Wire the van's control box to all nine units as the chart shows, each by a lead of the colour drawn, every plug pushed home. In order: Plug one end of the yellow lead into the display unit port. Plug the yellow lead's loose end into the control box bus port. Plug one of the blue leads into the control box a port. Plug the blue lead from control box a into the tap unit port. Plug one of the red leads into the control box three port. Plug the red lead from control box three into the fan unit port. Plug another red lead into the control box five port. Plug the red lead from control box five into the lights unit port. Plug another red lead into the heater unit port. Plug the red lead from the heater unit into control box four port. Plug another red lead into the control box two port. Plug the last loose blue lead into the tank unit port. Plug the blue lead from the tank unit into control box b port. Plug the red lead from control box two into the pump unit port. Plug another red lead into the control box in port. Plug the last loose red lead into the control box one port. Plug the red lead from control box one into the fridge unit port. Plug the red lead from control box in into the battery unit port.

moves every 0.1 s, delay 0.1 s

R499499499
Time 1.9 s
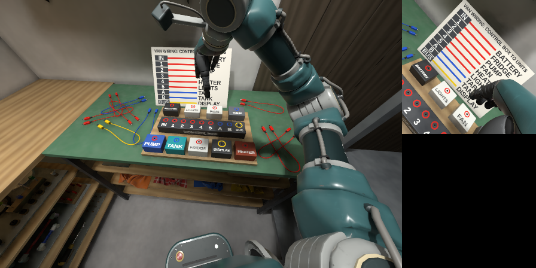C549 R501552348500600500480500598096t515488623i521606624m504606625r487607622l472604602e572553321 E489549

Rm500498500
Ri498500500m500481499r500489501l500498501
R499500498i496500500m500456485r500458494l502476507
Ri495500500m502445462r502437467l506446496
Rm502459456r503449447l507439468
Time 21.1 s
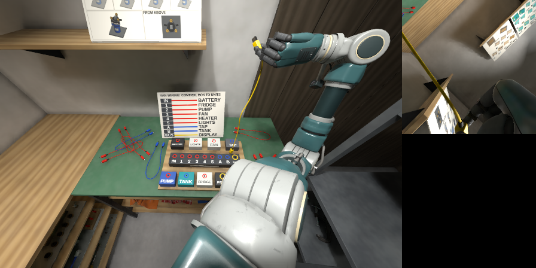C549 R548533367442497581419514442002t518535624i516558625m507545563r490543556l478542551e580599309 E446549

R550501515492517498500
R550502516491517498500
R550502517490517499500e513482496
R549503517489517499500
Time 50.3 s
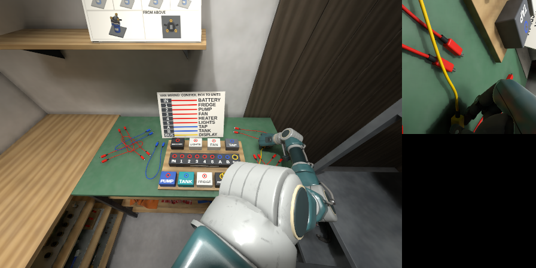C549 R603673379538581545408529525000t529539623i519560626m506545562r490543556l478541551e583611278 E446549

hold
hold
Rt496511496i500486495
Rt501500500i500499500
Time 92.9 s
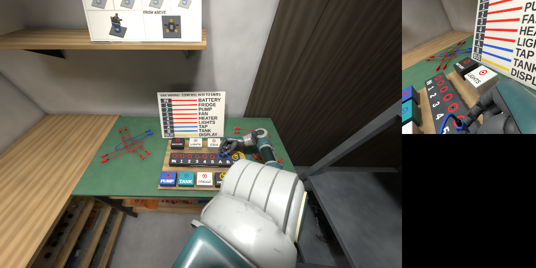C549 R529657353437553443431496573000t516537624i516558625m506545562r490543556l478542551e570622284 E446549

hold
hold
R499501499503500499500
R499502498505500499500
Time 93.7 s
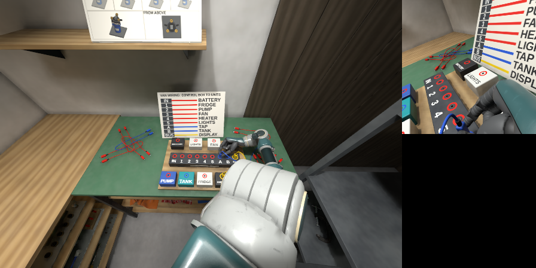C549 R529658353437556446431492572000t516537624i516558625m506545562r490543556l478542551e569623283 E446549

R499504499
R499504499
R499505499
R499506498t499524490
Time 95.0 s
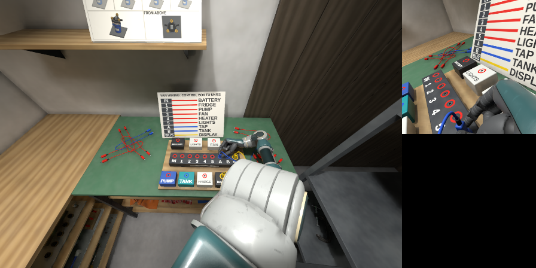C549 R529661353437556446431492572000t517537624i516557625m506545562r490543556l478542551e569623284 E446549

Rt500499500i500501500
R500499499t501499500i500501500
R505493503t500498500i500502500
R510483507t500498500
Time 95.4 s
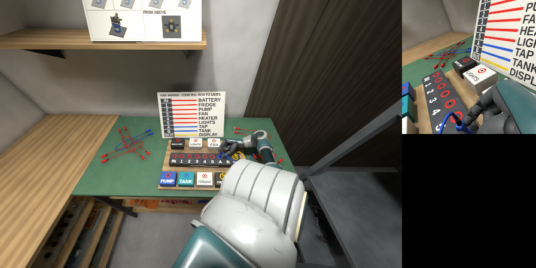C549 R529660353437556446431492572003t517535625i516560625m506545563r490543556l478542551e569623283 E446549

R512468510502500497500t499492500i499507500m500499504r500498504l500499503
R511455510505500495500i499505500
R508451506508500491500t498495500m500499508r500498507l501498506
R505453503511500487500i500501500m500500505l500499503
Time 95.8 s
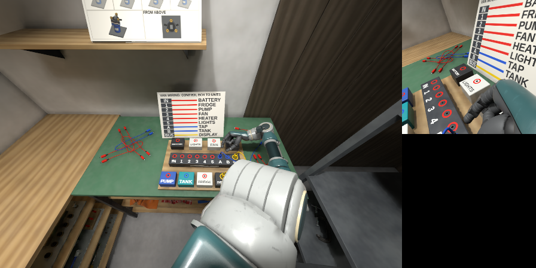C549 R534648357440561448431493572011t517529625i515565626m506544566r490541558l478541553e574619285 E446549

R503456501512499486500m500500503r500500503
R502458501512499486500m500500502r500500502l500500502
R503458501512500487500m500500502r500500502
R505459501512500487500m500500502r500500502
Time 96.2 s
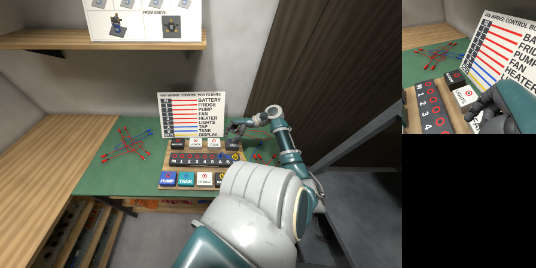C549 R537629359454580460429495570013t515527625i515567626m506544570r490541563l478540556e581612284 E446549

R510463503512500486500m500500502r500500502l501500502
R517470506512500486500m500500502
R525486510512500487500
R529503511512500487500
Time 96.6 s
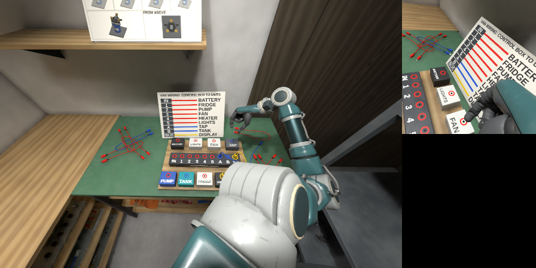C549 R543613361472593477429496570013t515527625i515567626m507543573r490541566l479539559e587605285 E446549

R530514511512500486500
R529520510513500486500
R527523510513500486500
R526524510513500486500
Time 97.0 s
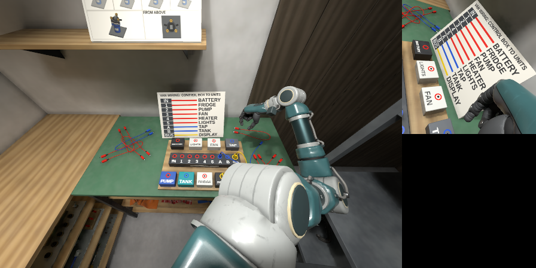C549 R557618367492600495428498569013t515527625i515567626m507543574r490541566l479539559e589604281 E446549

R526525509513500486500
R526525509513500486500
R525525509513501486500
R525525510513501486500
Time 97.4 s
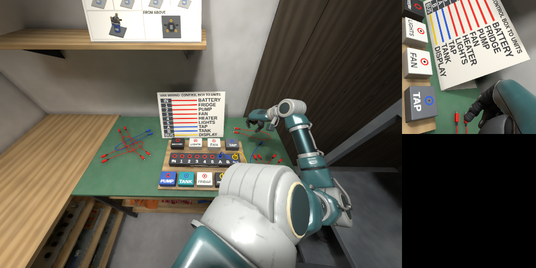C549 R570629372513598514428500569013t515527625i515567626m507543574r490541566l479539559e588607274 E446549

R526526510513500487500
R527525510514500487500
R527525510514501487500
R527525511513501487500
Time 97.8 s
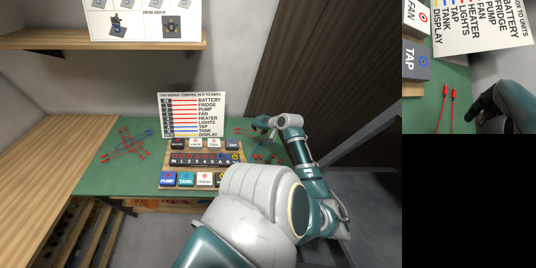C549 R582640378532589532428501570013t515527625i515567626m507543574r490541566l479539559e585611268 E446549

R530528512511500488500
R531531513510500491500
R522527510506500495500
R511519505
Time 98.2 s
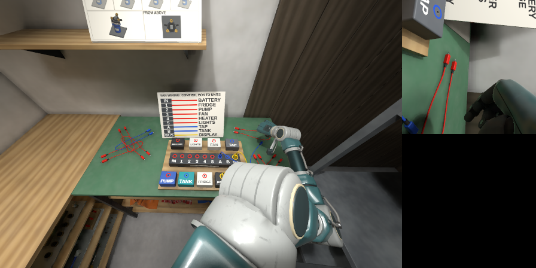C549 R597652384546576546429501570013t515527625i515567626m507543574r490541566l479539559e581615266 E446549

R503508501
R499502499
hold
hold
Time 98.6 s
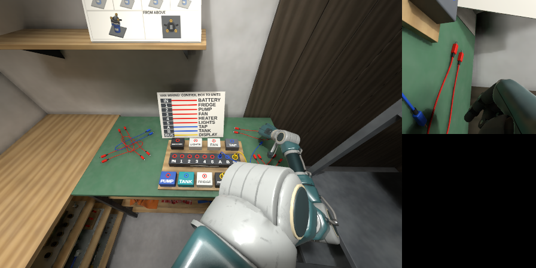C549 R600657385547574547429501570013t515527625i515567626m507543574r490541566l479539559e581615266 E446549

R497507501500501500500
R496515501
R496524500500501501500
R497529499500502501500
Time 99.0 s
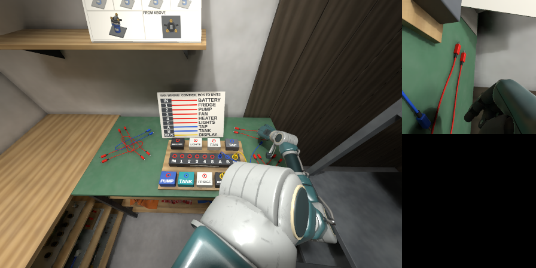C549 R599660385548574547429501571013t515527625i515567626m507543574r490541566l479539559e579617267 E446549

R497525499499502501500
R497515500
R498506500
hold
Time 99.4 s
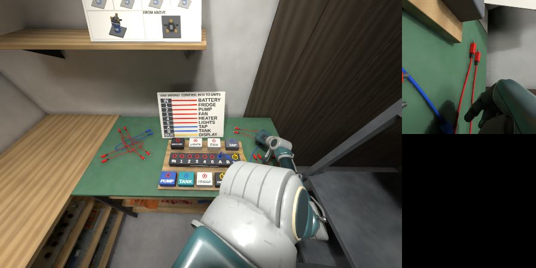C549 R599671385548575545431500572013t515527625i515567626m507543574r490541566l479539559e577619268 E446549

hold
hold
hold
R498505498501499500500
R498510496502499499500
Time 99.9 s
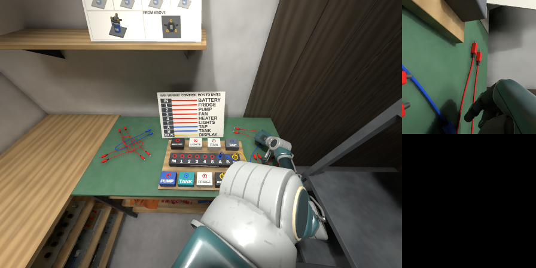C549 R599671385547575546431500572013t515527625i515567626m507543574r490541566l479539559e576619269 E446549

R498511497
R498509499
R498506500
hold
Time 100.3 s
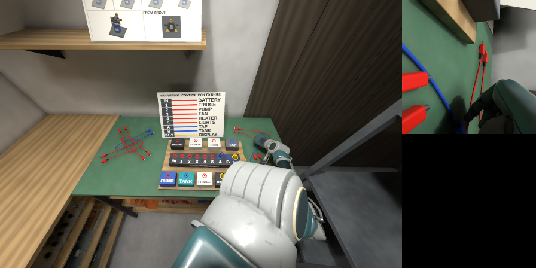C549 R598676384548574547430500572013t515527625i515567626m507543574r490541566l479539559e575620268 E446549

hold
R499499499
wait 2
R499500500499500499500
hold
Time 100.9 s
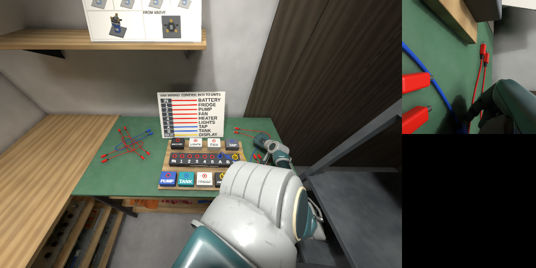C549 R598676384548574547430500572013t515527625i515567626m507543574r490541566l479539559e575620268 E446549

hold
hold
R499500499t500506500i500494500
R499500499501499501500
Rt500506500i500494500
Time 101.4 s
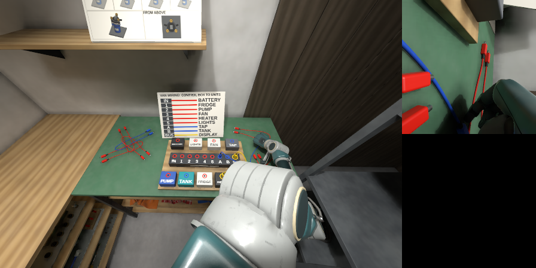C549 R598677384548574547430500571010t515529625i515564626m507543574r490541566l479539559e575620269 E446549

R499500500500500500500t501506500i501494500
Rt501506500i501494500
Rt501506500i501493500
Rt501506498i501493498
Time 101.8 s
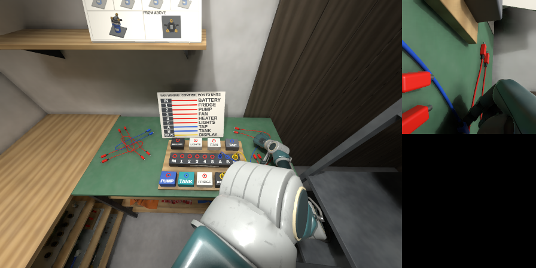C549 R598676384547574547430500571002t515535625i516559626m507544574r490541566l479539559e576620269 E446549

R499500499t502517494i503483493m500500498r500500498l500500498
R499495499t503526488i505474487m500500497r500500497
R499488499m500500497l501500497
R499480500t502517493i503483493m500500497r500500497
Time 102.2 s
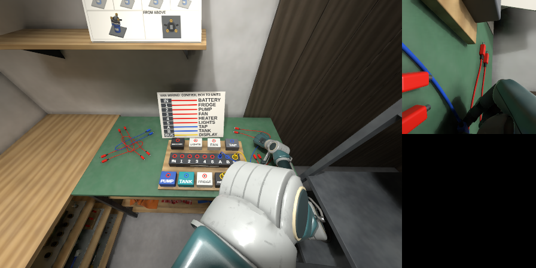C549 R598675384547575547430500571000t515536625i516557626m507544571r490541564l479539558e576620268 E446549

R499477500t501513495i502487495m500500497r500500497l501501498
R498485499m500500497l500500498
R499494500m500500497r500500497l500500498
R499499500i502487495m500500497l500500498
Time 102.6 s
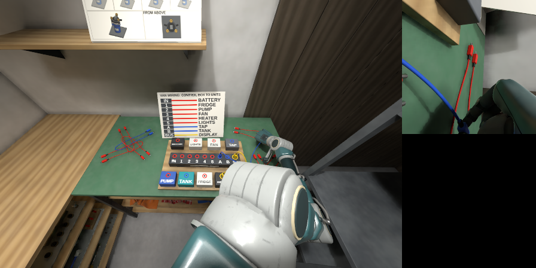C549 R598668384547574547430500571000t515536624i516557626m507544568r490540561l479540555e578618267 E446549

hold
R498497499t502514496m500500497r500501497l500501498
R498486500499500501500e502499503
R499475500496500504500e507494505
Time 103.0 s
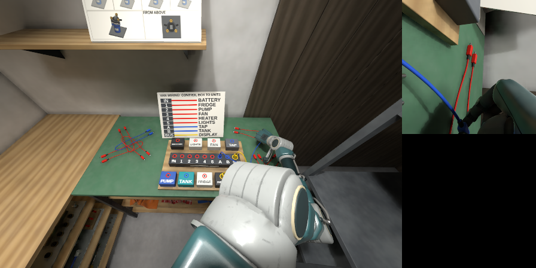C549 R598667384547575547430500571000t515535624i516557626m507544565r490541558l479540552e578618266 E446549

R499467501492500508500m500501498r499501499l500501499
R498463501489500511500
R497464501487500513500t502515495i502486495r499501499
R495465501487500513500t502514495i502487495r500501499
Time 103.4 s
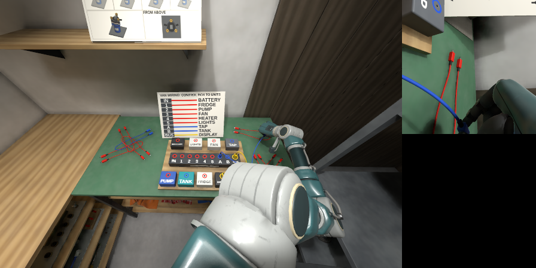C549 R598653384537586537430500571000t515536624i516557626m507545562r490542557l478542551e583612270 E446549

R492467501487500513500
R488469500486500513500t502517494i503484494
R483474500486502513500t502519493i503481492
R478479500487503513500t502513495i502487495
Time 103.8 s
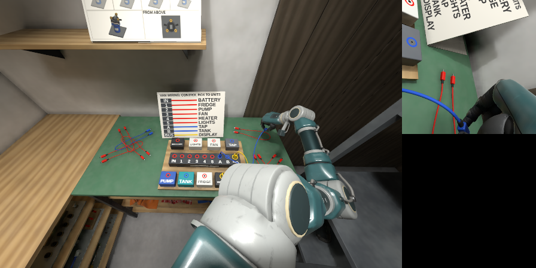C549 R593640384518597518430500572000t515536624i516557626m507545562r490543556l478542551e590603279 E446549

R474486500488504513500t502513496
R471492499488505514500
R470496499488505514500
R470497499488504514500
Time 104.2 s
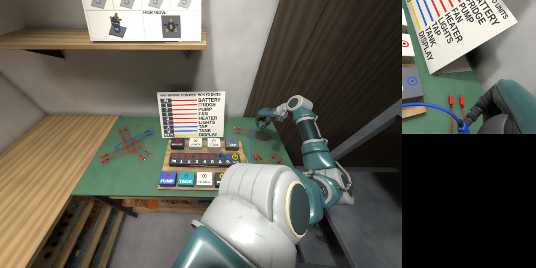C549 R581635383498600499435500576001t515535624i516557625m507545562r490543556l478542551e591599286 E446549

R470498498488504514500
R470498499489505514500
R471499498489505514500
R471501498489504514500
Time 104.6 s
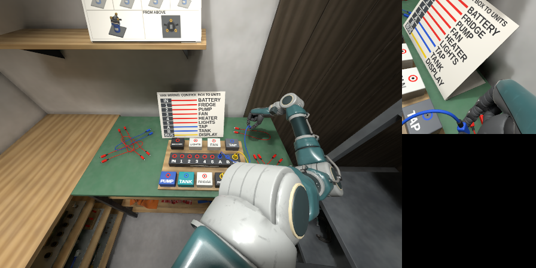C549 R568634382477596483441500580001t515535624i516557625m507545562r490543556l478542551e588600291 E446549

R471504498490504515500
R472507498490505515500
R476515498490505515500
R481523499491505515500
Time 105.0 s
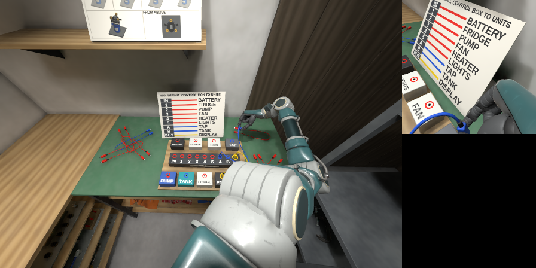C549 R555636381455584471446500584001t515535624i516557625m507545562r490543556l478542551e584604295 E446549

R487533499492505515500
R492538499492504513500
R496532499495503508500t502516495i502486495
R498521499t503518494i503483494
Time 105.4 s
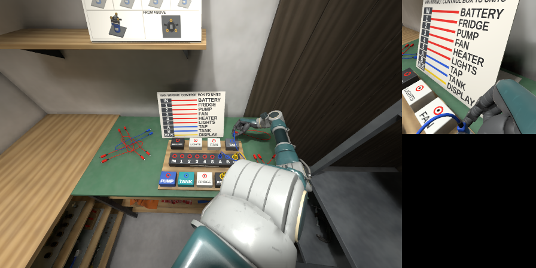C549 R550650380437569464451501587001t515535624i516557625m507545562r490543556l478542551e577611297 E446549

R499510498t503521492i504481492
Rt502513495i502487495
R500500499
Rt503513496i498487495
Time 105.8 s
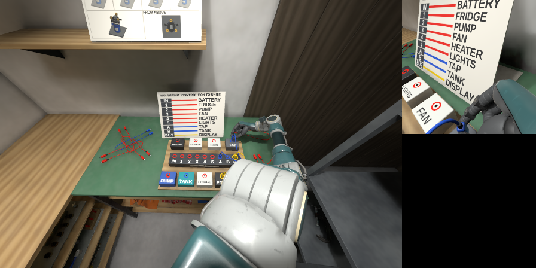C549 R549654380436568465452500588000t514536624i518557626m507545562r490543556l478542551e575612298 E446549

Rt504513496
hold
hold
R499499499
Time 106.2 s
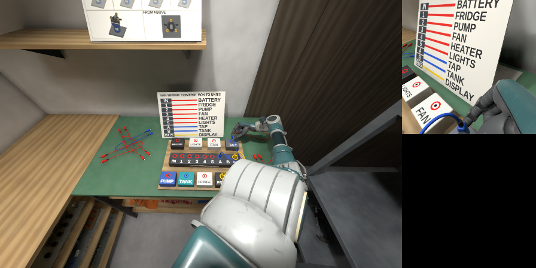C549 R550654380436568465452500588001t515536624i516557626m507545562r490543556l478542551e575612298 E446549

hold
hold
hold
R500502499497500501500
R501504499494500502500
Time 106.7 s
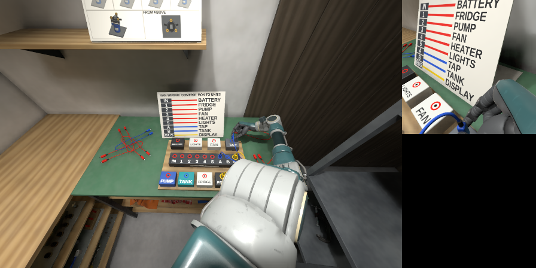C549 R550655380436568465452501588001t515536624i516557626m507545562r490543556l478542551e575612298 E446549

R500504499
R499503499
R499503499
R499503499
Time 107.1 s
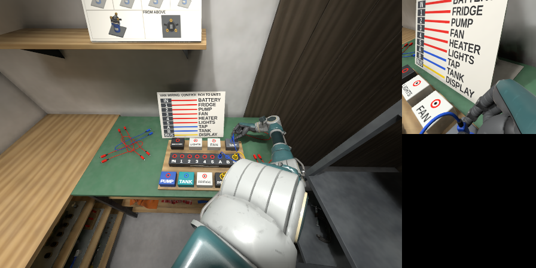C549 R550656380435565461452504588001t516536624i516557626m507545562r490543556l478542551e574611301 E446549

R499502499
hold
hold
hold
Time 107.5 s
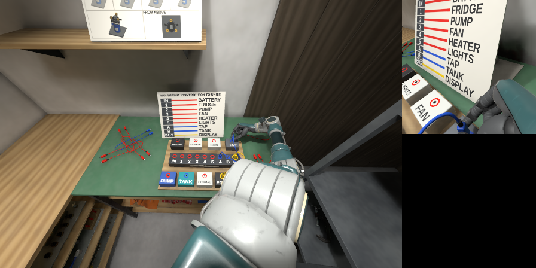C549 R550657380435565461452504588001t515536624i516557626m507545562r490543556l478542551e574612301 E446549

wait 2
R500499498
hold
R500499498
hold
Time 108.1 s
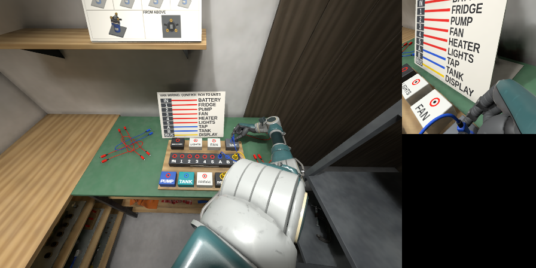C549 R550657380435565461452504588001t515536624i516557626m507545562r490543556l478542551e574612301 E446549

hold
R499500498501500500500
R500502498502500500500
R500502498502500500500
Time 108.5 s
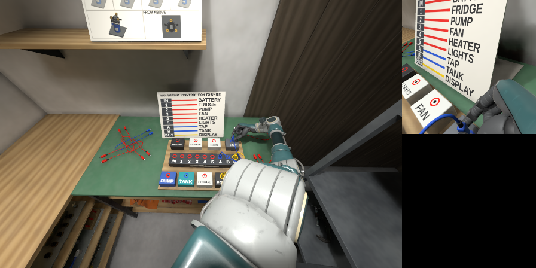C549 R550657380435565462452504588000t515536624i516557626m507545562r490543556l478542551e574612300 E446549

R499503498t502514495
R499503498t502517494i503484494
R499504498t502519493i503482493
R499504499t502521492i503479491
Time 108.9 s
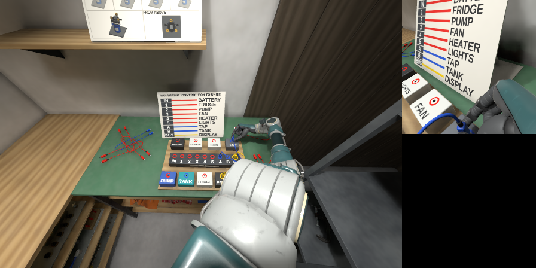C549 R550658380434566463452502588000t515536624i516557626m507545562r490543556l478542551e573612300 E446549

R499504499t503523491i503477490
R499504498t503525490i502475488
R498503498i497474487
R498505498t503524490i501474487
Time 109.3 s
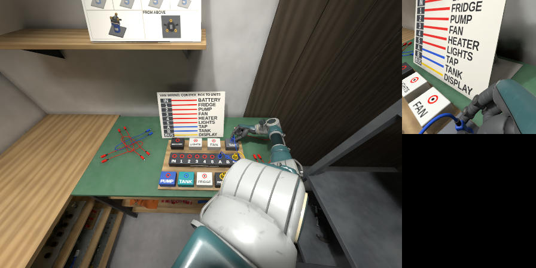C549 R550659380434566463452502588000t516537624i520557626m507545562r490543556l478542551e573612301 E446549

R499506498i504475488
R500507498
R500507497
hold
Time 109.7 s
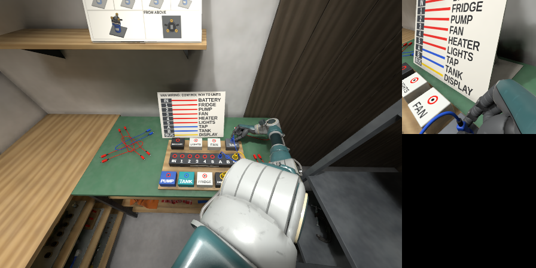C549 R551660381434566463452501588000t517536624i516557625m507545562r490543556l478542551e573612302 E446549

R499505497
hold
hold
R499501497t501519493i503481493
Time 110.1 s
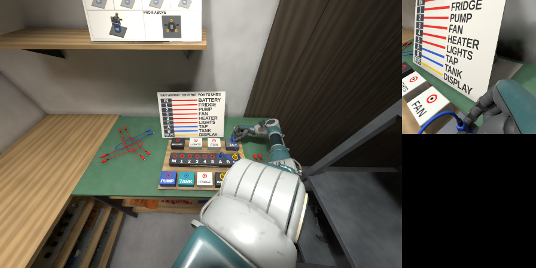C549 R550661381434566463452501588000t517536624i516557625m507545562r490543556l478542551e572612302 E446549

R499499497t500507498i501493498
R499499498t500499500i500501500
R500498498t501498500
R505492501t501498500i500501500
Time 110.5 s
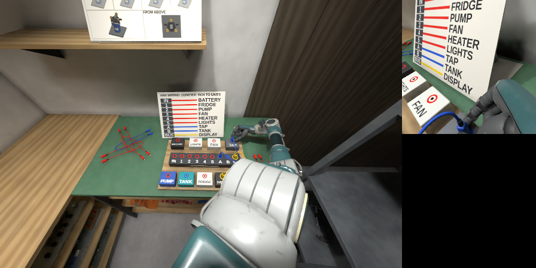C549 R550660380435566463452502588002t516535624i516559626m507545562r490543556l478542551e573612301 E446549

R511483505500501500500t501498500i500501500
R515468507501504499500t500495500i499504499m500500502r500499501l500499501
R515456507501509498500t499493500i499506499m500497504r500497503l500498504
R512450509501513498500m500500505r500498506l500499503e518490486
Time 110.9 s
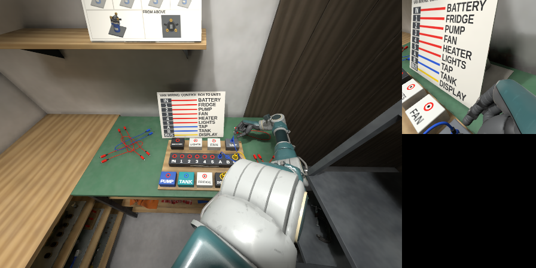C549 R556651383434567466456502590007t516531624i515562625m507545563r490542557l478541552e575610301 E446549

R510451511501515498500t499497500i500503500m500498505l501499506
R511457519502516497500m499500507r500500503l501499504
R513468527502517497500r500500502l501499504
R514493532501517497500m500501504r500500502l500500502
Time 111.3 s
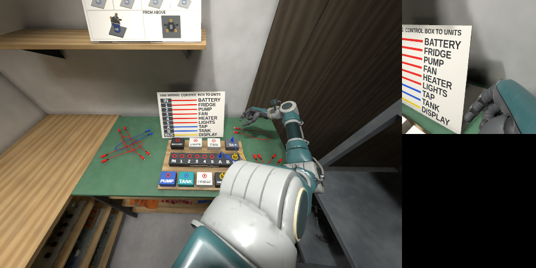C549 R561631391431570484478501598012t515527624i515566625m506542571r490540562l479539558e582606296 E446549

R515518532500517497500r500500502
R511537524500517497500m500501502r500500502l500500501
R507546515501517496500r500500502
R504550508501517496500
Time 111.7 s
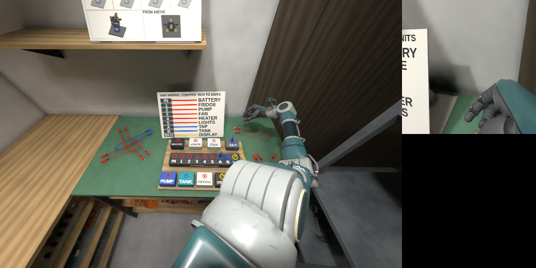C549 R567640404432573501503501600013t515527624i515566625m506543574r490540565l478539559e580606299 E446549

R502551504500516496500
R500553502500515496500
R499552500500513497500
R498539499500507498500
